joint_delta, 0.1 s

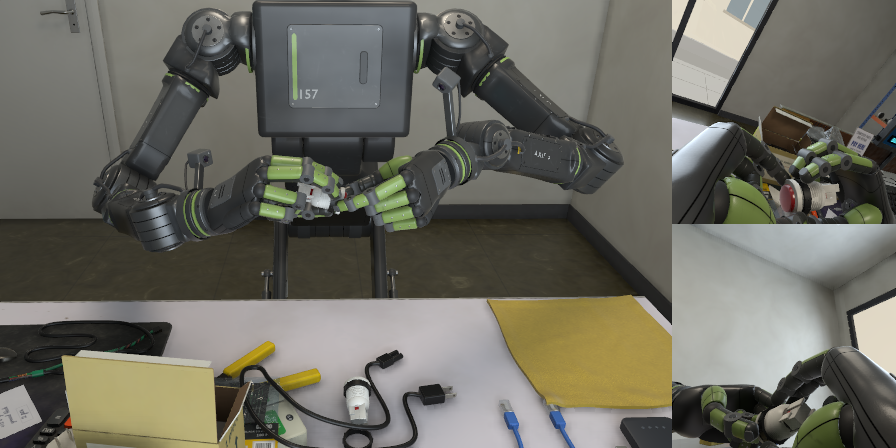R joints 30 29 -30 94 -40 39 126, 496 -21 235, 0 97 -22, 53 19 83, 32, tips 15 23 124, 23 69 126, 6 69 126, -10 40 66, -21 39 60. L joints 45 43 -51 117 46 -28 90, 494 1 231, 4 -95 -31, -99 0 -12, 14, tips 16 -28 124, 16 -69 125, 7 -45 63, -10 -43 56, -22 -42 51. Torso joints 355. Camera 1144 -31 499, -91 3 -42, 3 100 1

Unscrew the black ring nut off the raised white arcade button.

R514450537426510627367494t500503500i500497500m500498500r500500499l499500499 L583513455464681444485486t504476492i503523493m500501501r500500500l501500501
